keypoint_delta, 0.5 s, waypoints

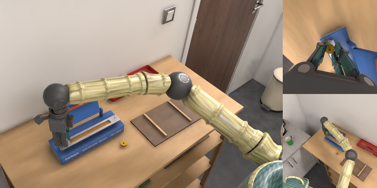R -219 935 720, -1 100 1, 6 0 100, 22. Base. Camera 1054, 6 68 73, 100 -9 0

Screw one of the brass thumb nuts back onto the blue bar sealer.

R500505501488499509510500491 B500500500
